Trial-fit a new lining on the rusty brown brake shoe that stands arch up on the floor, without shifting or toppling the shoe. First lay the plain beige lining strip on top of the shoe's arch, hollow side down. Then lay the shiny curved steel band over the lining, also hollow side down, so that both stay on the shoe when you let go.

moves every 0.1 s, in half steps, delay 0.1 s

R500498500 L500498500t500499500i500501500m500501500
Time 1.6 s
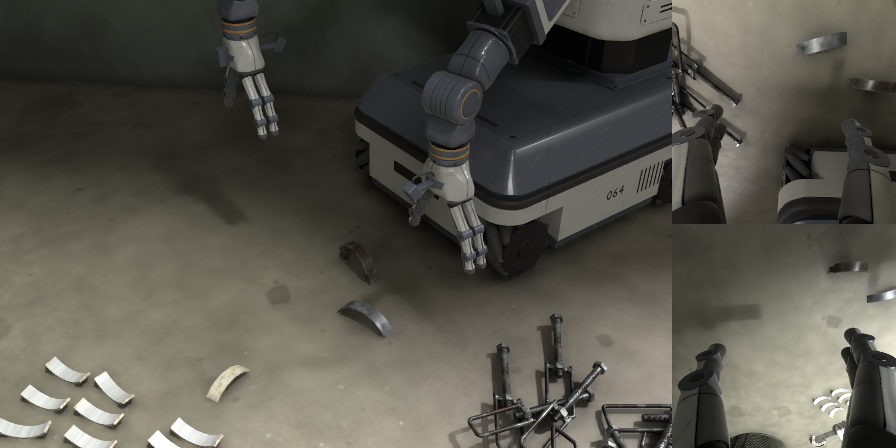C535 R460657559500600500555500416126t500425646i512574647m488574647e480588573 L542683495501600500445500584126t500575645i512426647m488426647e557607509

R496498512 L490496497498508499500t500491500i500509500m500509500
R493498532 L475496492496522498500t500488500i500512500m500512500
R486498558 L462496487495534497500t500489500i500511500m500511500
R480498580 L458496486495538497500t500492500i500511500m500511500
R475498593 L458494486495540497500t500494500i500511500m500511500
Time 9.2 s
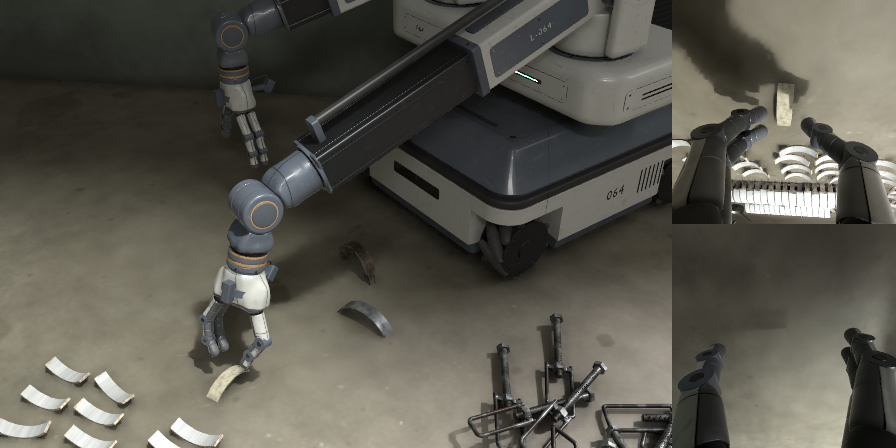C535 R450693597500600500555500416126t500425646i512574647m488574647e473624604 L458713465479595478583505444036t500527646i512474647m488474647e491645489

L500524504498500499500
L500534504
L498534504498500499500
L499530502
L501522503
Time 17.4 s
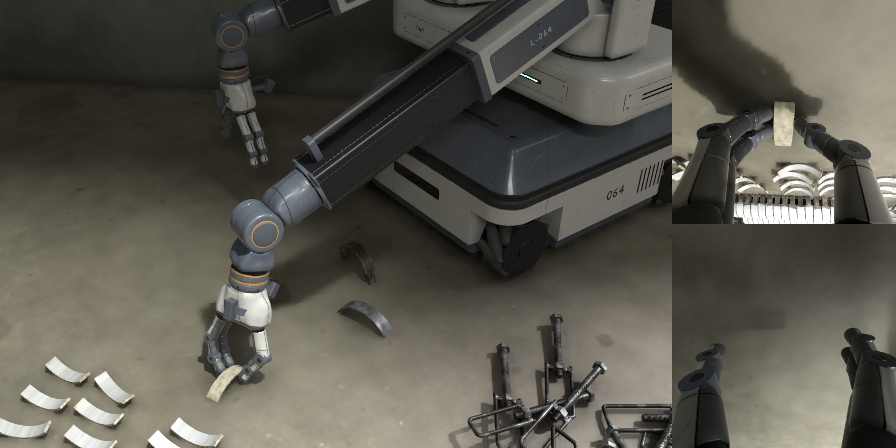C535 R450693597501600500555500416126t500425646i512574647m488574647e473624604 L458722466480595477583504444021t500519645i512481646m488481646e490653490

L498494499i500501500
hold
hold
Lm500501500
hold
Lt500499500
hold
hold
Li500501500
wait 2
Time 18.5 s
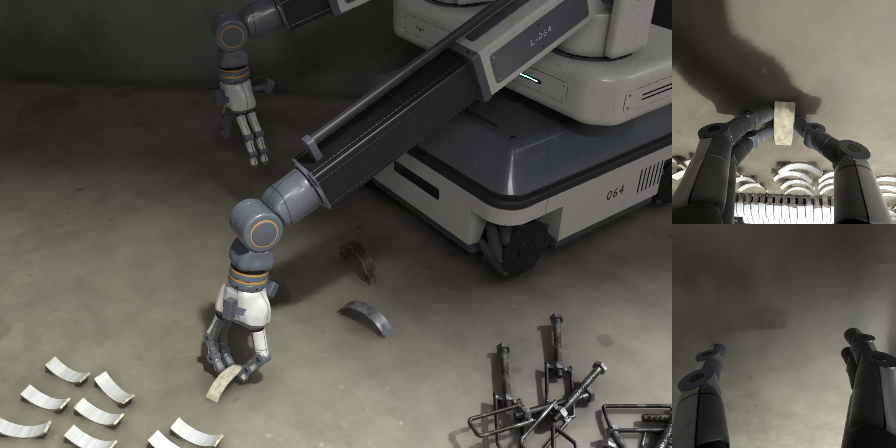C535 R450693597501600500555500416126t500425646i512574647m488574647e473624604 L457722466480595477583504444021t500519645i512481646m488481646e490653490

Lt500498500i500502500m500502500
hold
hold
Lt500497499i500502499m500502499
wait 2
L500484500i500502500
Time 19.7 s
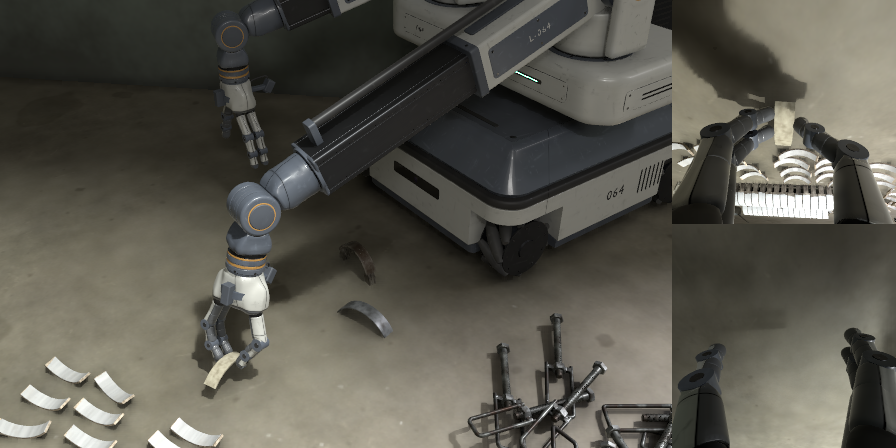C535 R450693597501600500555500416126t500425646i512574647m488574647e473624604 L458711466481595476585504448019t500518645i512482646m488482646e490642493

L536438561500464500500
L547464580500462500500
L552482591500462500500t500497499i500503499m500502500
L554488592501462498500t500496499m500503500
L555494591501462498500
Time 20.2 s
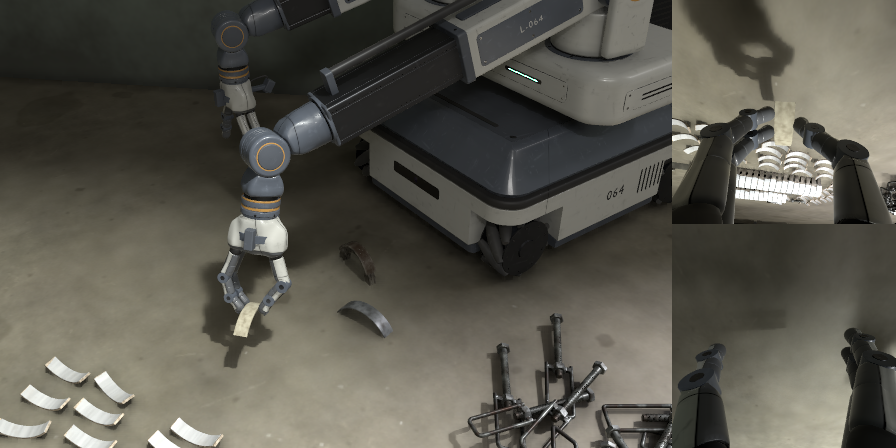C535 R450693597501600500555500416126t500425646i512574647m488574647e473624604 L467700481488595472596504474019t500518645i512482646m488482646e496634508

L553496590500460500500m500503499
L553500590500460500500t500497499
L555502591501462498500
L554506592503462499500
L552508591502460501500
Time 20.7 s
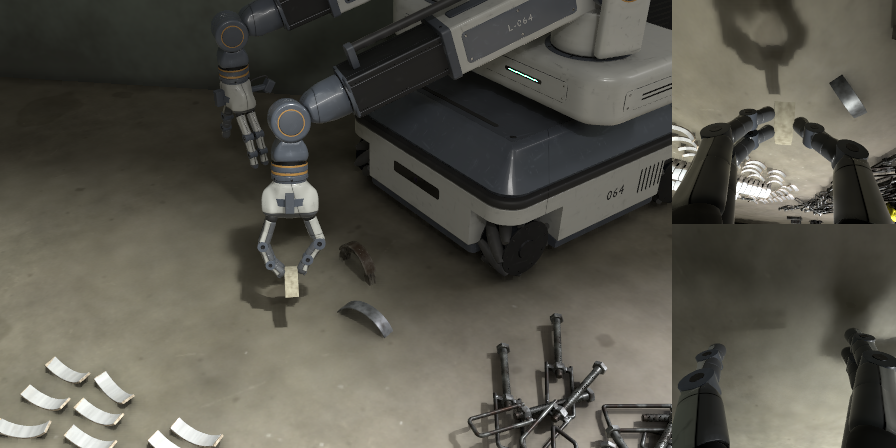C535 R450693597501600500555500416126t500425646i512574647m488574647e473624604 L483700506500595469599503511019t500518645i512482646m488482647e506633533

L553512590500460500500
L552514587500462500500
L547514580503466499500
L541512570503470499500
L533510555501478498500
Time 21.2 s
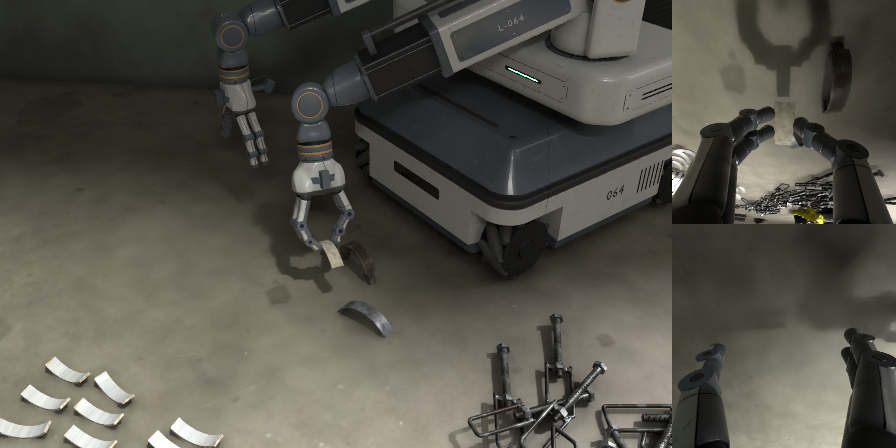C535 R450693597500600500555500416126t500425646i512574647m488574647e473624604 L496703528509595471591504542019t500518645i512482646m488482647e514635549

L523506539500484500500m500502499
L512502520
L505500507502496501500
hold
hold
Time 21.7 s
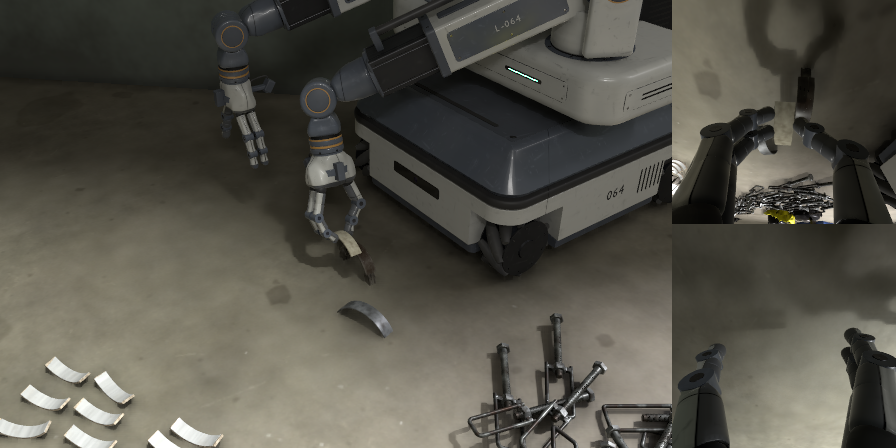C535 R450693597500600500555500416126t500425646i512574647m488574647e473624604 L500705535512595472586504550019t500518645i512482646m488482646e516636553

hold
L508502506
L520508514
L527516518
L525520517
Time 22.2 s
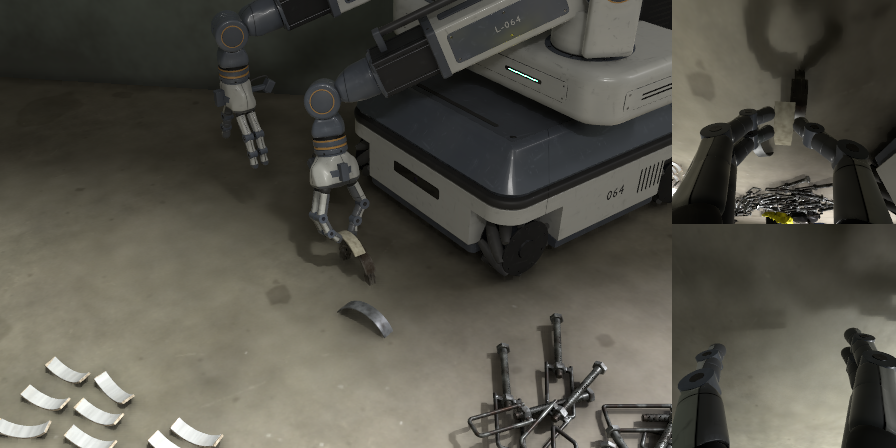C535 R450693597500600500555500416126t500425646i512574647m488574647e473624604 L503707537512595472586504551019t500518645i512482646m488482646e519637554

L514522512
L508522506
L502518501
L500512500
L500506500
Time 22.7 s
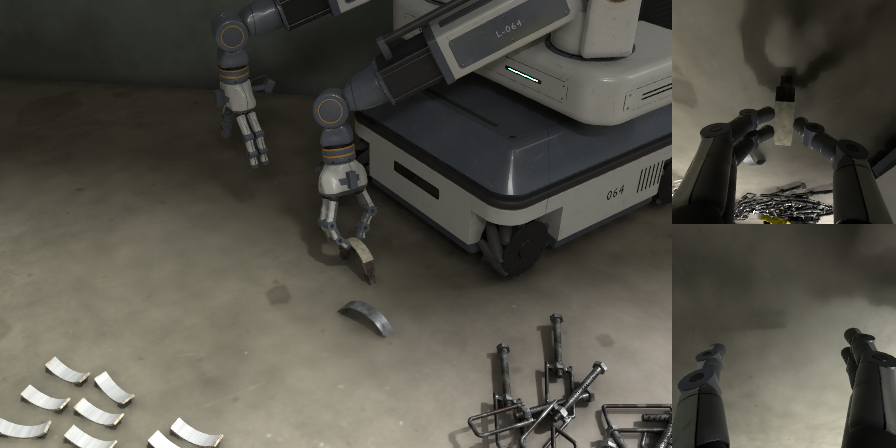C535 R450693597500600500555500416126t500425646i512574647m488574647e473624604 L505712538512595472586504551019t500518645i512482646m488482646e520642556

hold
hold
hold
Lt500499500i500501500m500501500
Lt500501500i500501500m500501500
Lt500502500i500498500m500498500
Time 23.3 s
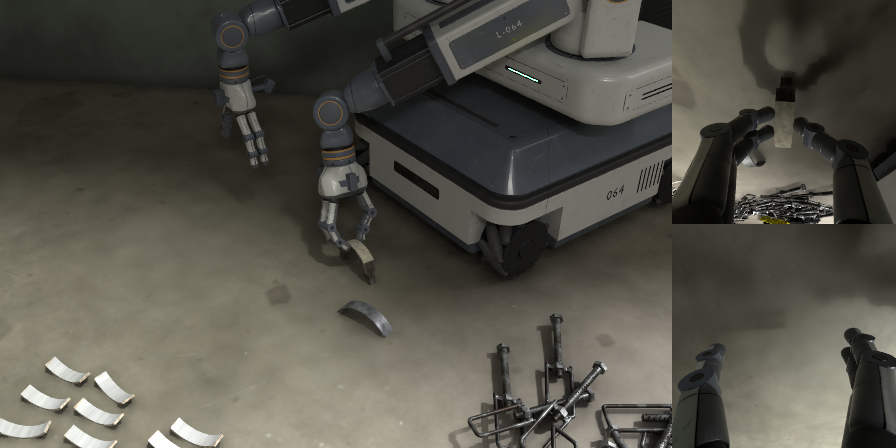C535 R450693597500600500555500416126t500425646i512574647m488574647e473624604 L505713538512595472586504551019t500519645i512482647m488482646e520642556

Lt500503500i500497500m500497500
Lt500504500i500496500m500495500
Lt500506500i500494500m500494500
Lt500505500i500495500m500495500
hold
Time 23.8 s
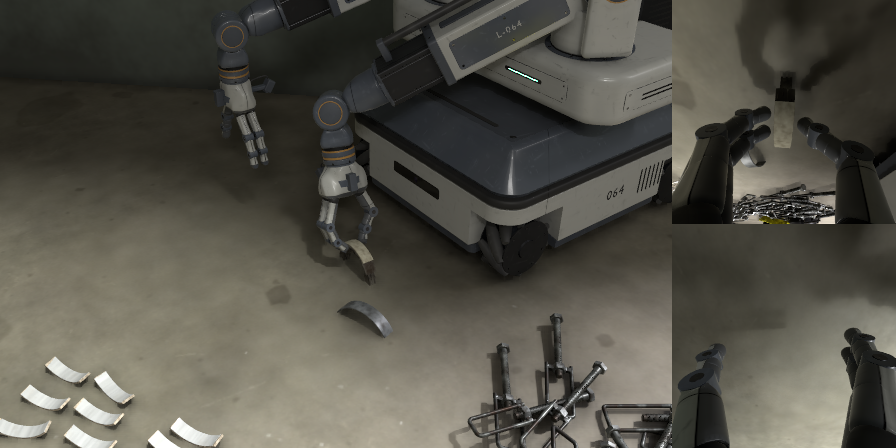C535 R450693597500600500555500416126t500425646i512574647m488574647e473624604 L505713538512595472586504551032t500525645i512476647m488476646e520642556

Li500498500
Lt500501500m500499500
L500486500
L501466498
L503450481504496502500
L506444452508490506500
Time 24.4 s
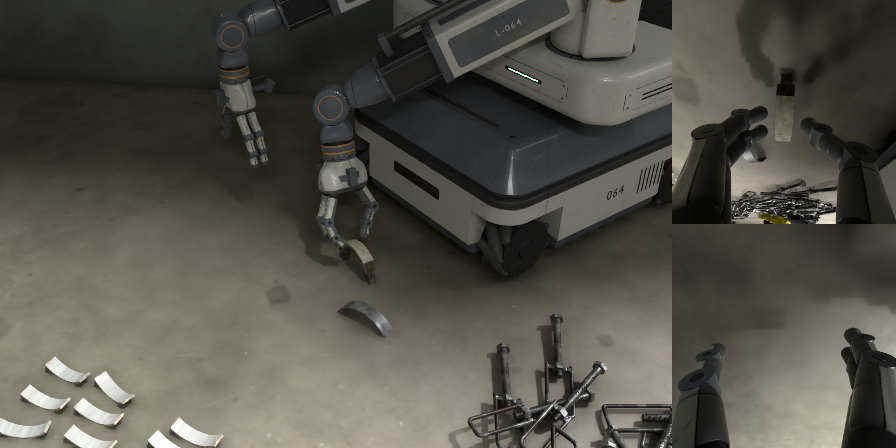C535 R450693597500600500555500416126t500425646i512574647m488574647e473624604 L506709538512595473586504551036t500527645i512474647m488474646e520640555

L511456420513482509500
L513476399517480511500
L512494387517478511500
L513502386517478511500
L513510390517480511500
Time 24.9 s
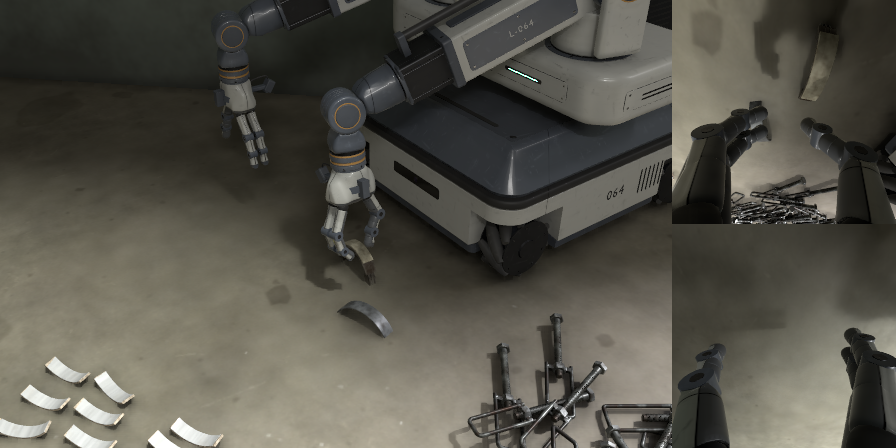C535 R450693597500600500555500416126t500425646i512574647m488574647e473624604 L508702516507599487577503564036t500527645i512474647m488474646e525631534

L514518397515482510500
L510526418511484510500
L507532450508488506500
L505528478504492504500
L501514494
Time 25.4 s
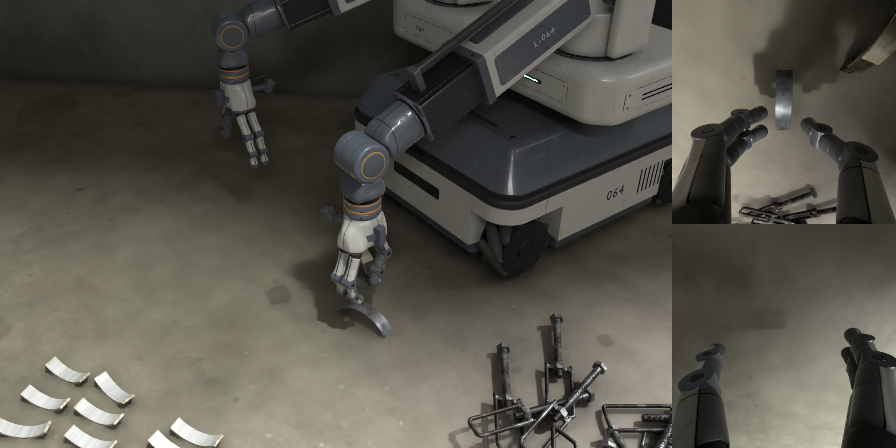C535 R450693597500600500555500416126t500425646i512574647m488574647e473624604 L510709496501600500566500575036t500527645i512474647m488474646e529637508

hold
L499498502500500500500
L500498500
L500500500
L500510500
L499520502
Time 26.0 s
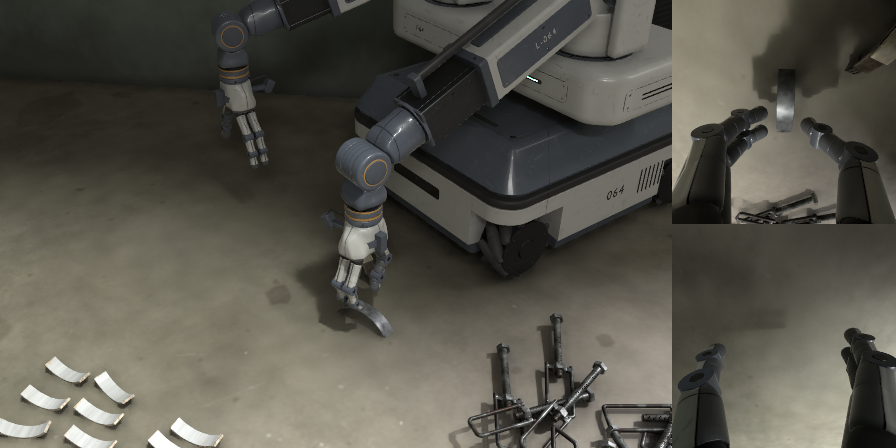C535 R450693597500600500555500416126t500425646i512574647m488574647e473624604 L510710496500600500566500575036t500527645i512474647m488474646e529638508

L499530502
L499532502
L500528500
L500518500
L500508500
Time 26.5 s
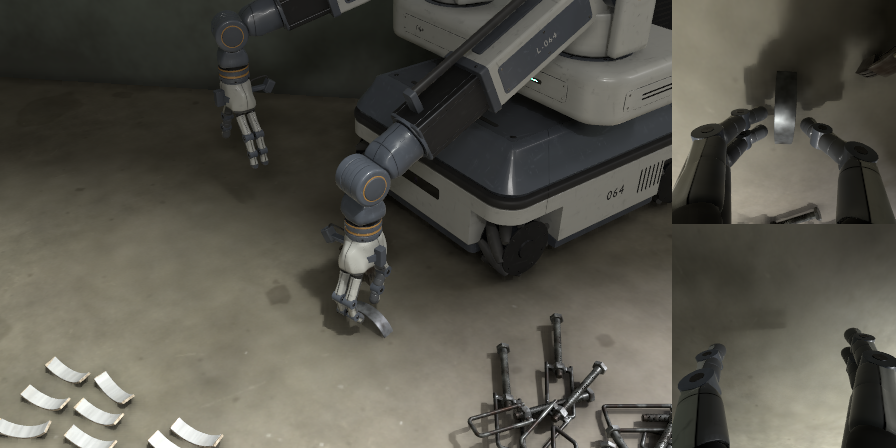C535 R450693597500600500555500416126t500425646i512574647m488574647e473624604 L510717496501600500566500575036t500527645i512474647m488474646e528644508

hold
hold
Lt500496500i500504500m500504500
Lt500490500i500505500m500510500
Lt500495500i500505500m500505500
Lt500495500i500505500m500505500
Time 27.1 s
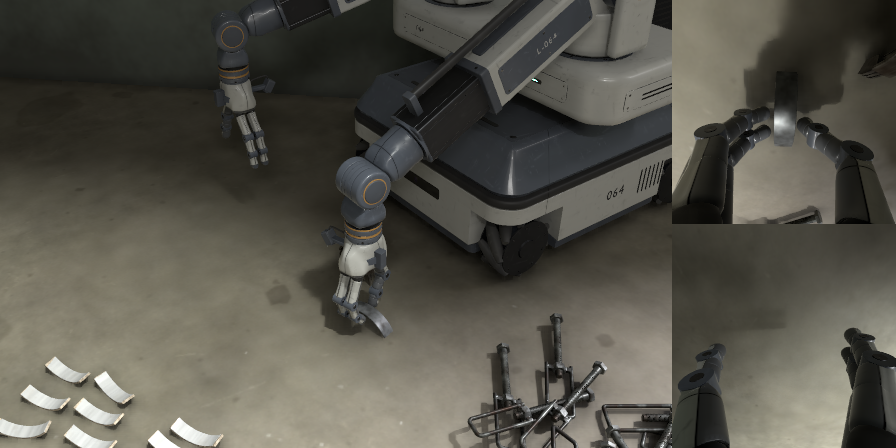C535 R450693597500600500555500416126t500425646i512574647m488574647e473624604 L510718496500600500566500575024t500520646i512478647m488480647e528645508

Lt500497500i500505500m500503500
Lt500498500i500501500m500501500
Lt500498499m500501499
Li500500499
Lt500497499i500502499m500503499
hold
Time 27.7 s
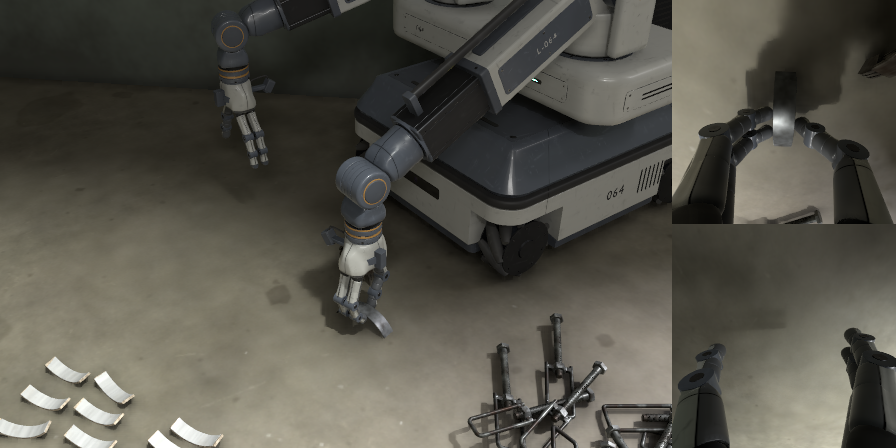C535 R450693597500600500555500416126t500425646i512574647m488574647e473624604 L510718496500600500566500575022t500519645i512480647m488481646e528645508

hold
L500486500t500495498i500504499m500505499
L500472500
L500452500500502500500t500494498i500504499
L499438502500506500500t500495499
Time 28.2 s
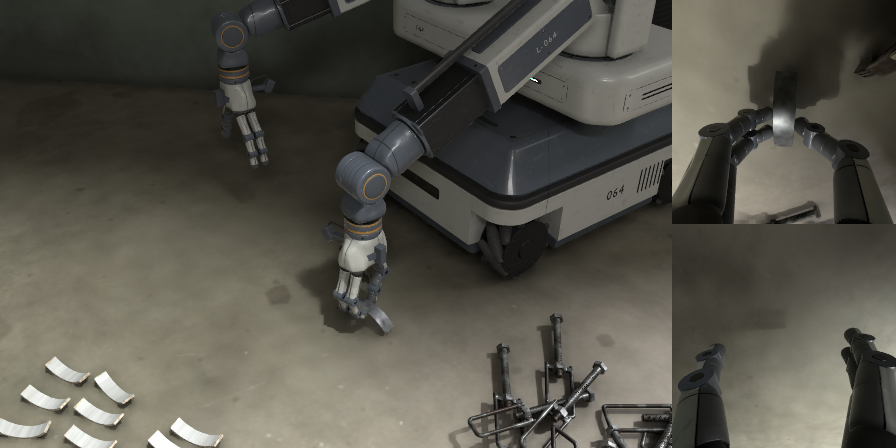C535 R450693597500600500555500416126t500425646i512574647m488574647e473624604 L510714496500600500566500575020t500519645i512481646m488482646e529641508

L497424514500510500500
L493420532500516500500
L485440560500520500500
L477468585502520501500
L475492597502520501500
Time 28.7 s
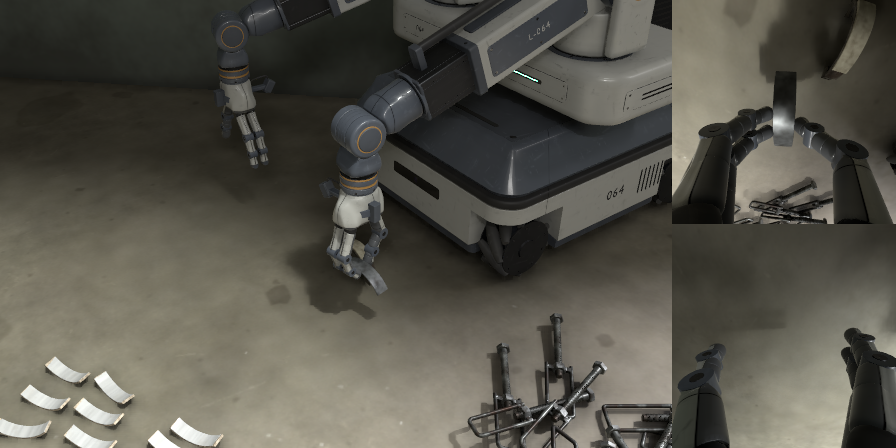C535 R450693597500600500555500416126t500425646i512574647m488574647e473624604 L508699505500600500575500566020t500519645i512481646m488482647e529629514

L475502597500520500500
L479508586500518500500
L481510573502516501500
L485508555502512501500
L489506539502508501500
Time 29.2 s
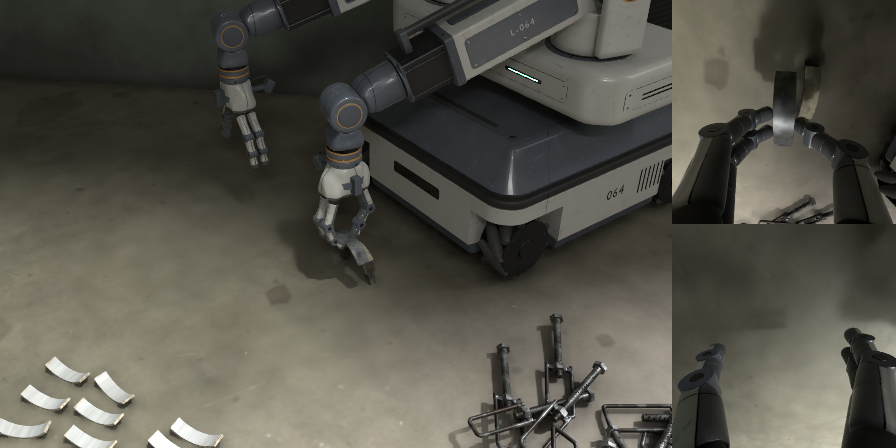C535 R450693597500600500555500416126t500425646i512574647m488574647e473624604 L503700526500600500584500554020t500519646i512481646m488482647e525629532

L495502520
hold
hold
hold
L510502507
L521506513499502502500
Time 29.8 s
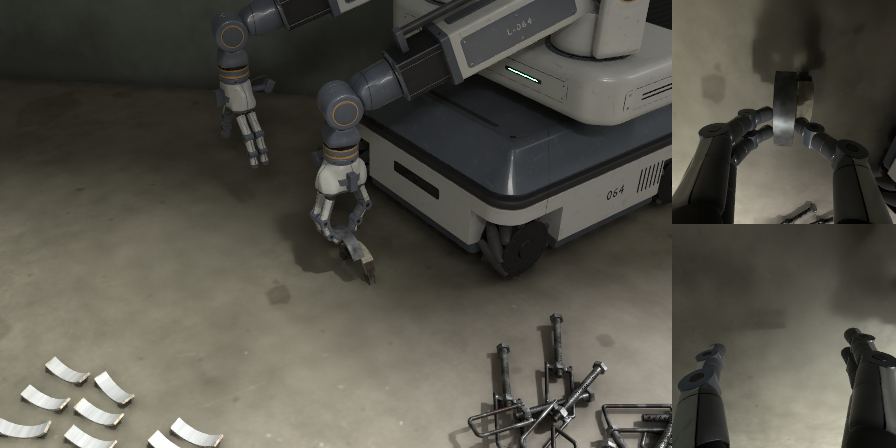C535 R450693597500600500555500416126t500425646i512574647m488574647e473624604 L502701530500600500585500552020t500519646i512481646m488482647e524630536

L529512519
L529516519496502503500
L522524514
L514528507499502502500
L505528503499502502500
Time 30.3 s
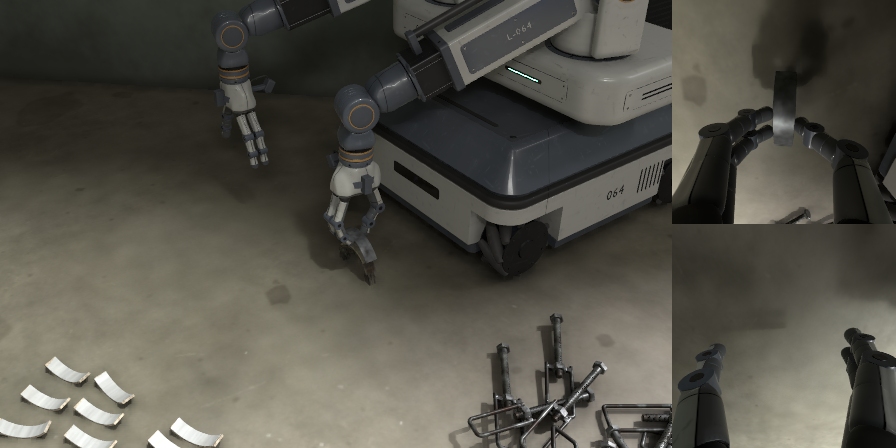C535 R450693597500600500555500416126t500425646i512574647m488574647e473624604 L508707534498600499586502551020t500519646i512481646m488482647e531634540

L500524500
L500516500
L500510500
L500504500
hold
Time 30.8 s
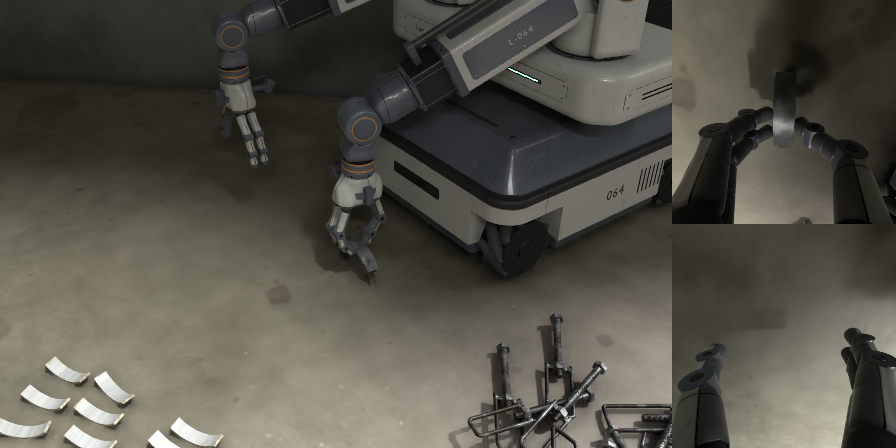C535 R450693597500600500555500416126t500425646i512574647m488574647e473624604 L508711534498600498586503550020t500519645i512481646m488482646e531638540

hold
Lt500496499i500503500m500504499
Lt500499500i500501500m500501500
Lt500501500i500499500m500499500
Lt500502500i500498500m500498500
Lt500503500i500496500m500496500
Lt500504500i500495500m500495500
Lt500508500i500493500m500492500
Lm500494500
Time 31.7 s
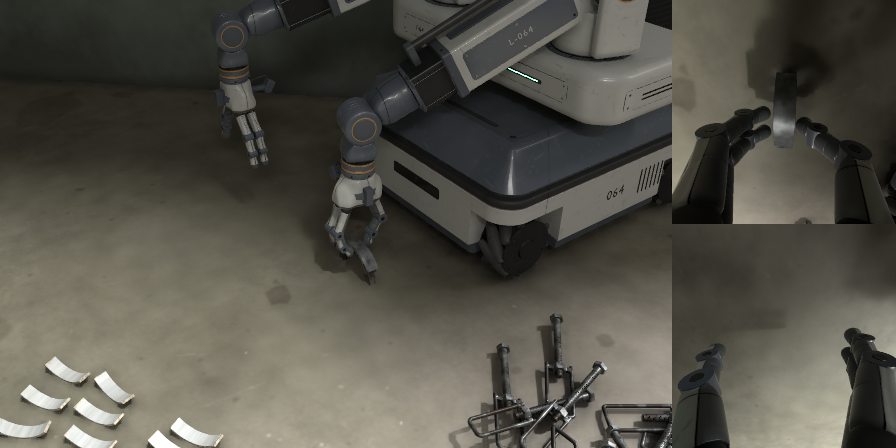C535 R450693597500600500555500416126t500425646i512574647m488574647e473624604 L508711534498600498586503550029t500523646i512476647m488477647e531638540

hold
hold
L500496500
L500478500
L498454499
L490428497
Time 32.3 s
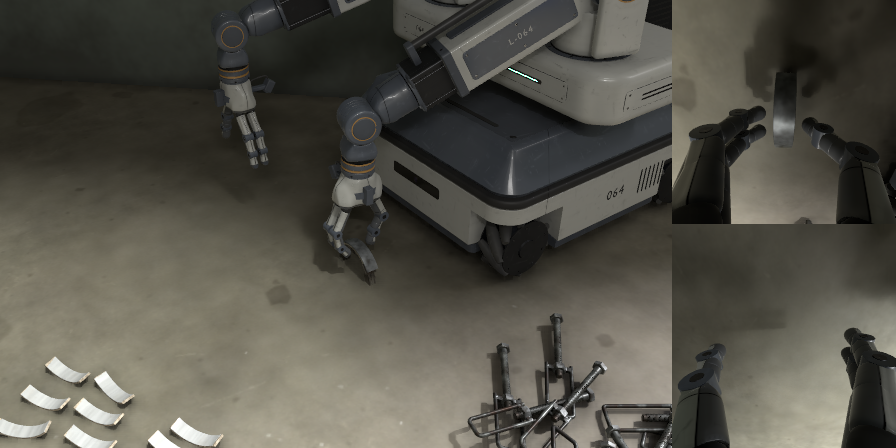C535 R450693597500600500555500416126t500425646i512574647m488574647e473624604 L508709534498600498586503550040t500529646i512472647m488472647e531635540

L478412495
L466408492
L461414489
L464432491
L474452494
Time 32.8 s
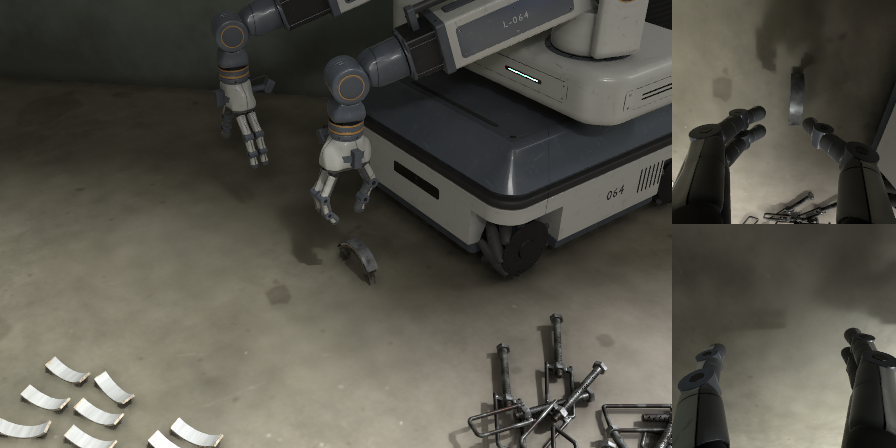C535 R450693597500600500555500416126t500425646i512574647m488574647e473624604 L502690532497600498586503550040t500529646i512472647m488472647e527621539

L486474497
hold
hold
hold
hold
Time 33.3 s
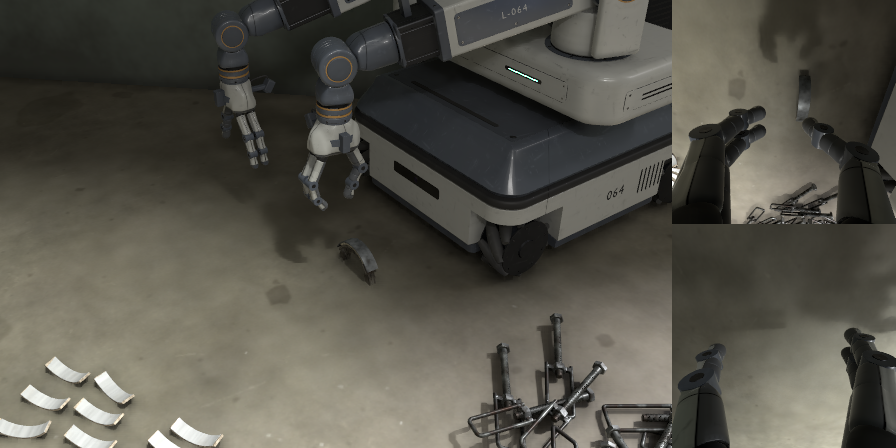C535 R450693597500600500555500416126t500425646i512574647m488574647e473624604 L498684532498600498586503550040t500529646i512472647m488472647e523616538

hold
hold
hold
hold
hold
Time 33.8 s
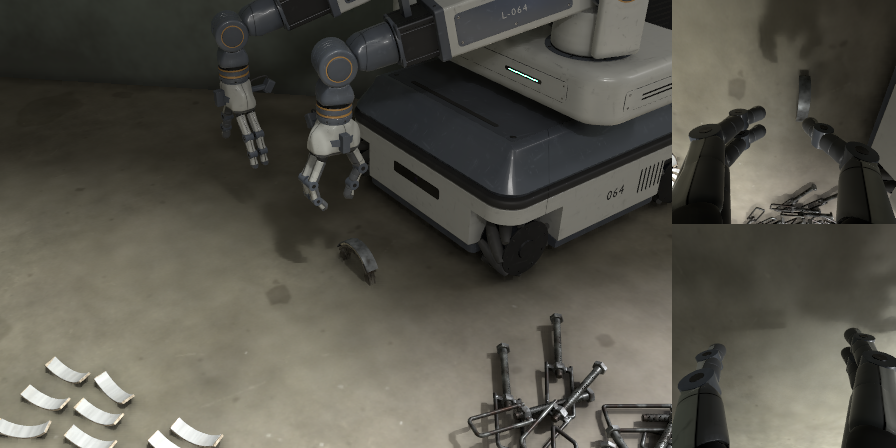C535 R450693597500600500555500416126t500425646i512574647m488574647e473624604 L498684532498600498586503550040t500529646i512472647m488472647e523616538

done
